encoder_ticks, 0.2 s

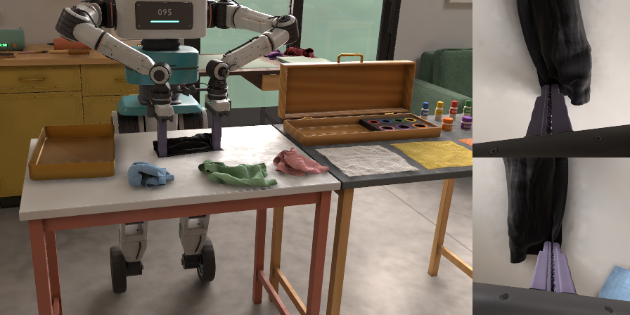R joints 91 16 -117 91 -89 63 -20, 444 -59 14, -1 1 -100, 100 6 0, 2. L joints 86 32 -111 104 81 -68 -12, 414 129 14, 0 0 -100, -100 -7 0, 3. Torso joints 388. Base. Camera 2111 -300 618, -90 27 -35, 27 96 3
3086,2235,712,3082,1039,2761,1823,2,3029,2414,781,3232,2968,1270,1913,3,388,0,0,2048

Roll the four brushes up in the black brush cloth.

3086,2236,710,3084,1037,2760,1824,1,3028,2414,780,3234,2966,1270,1915,0,387,0,0,2048
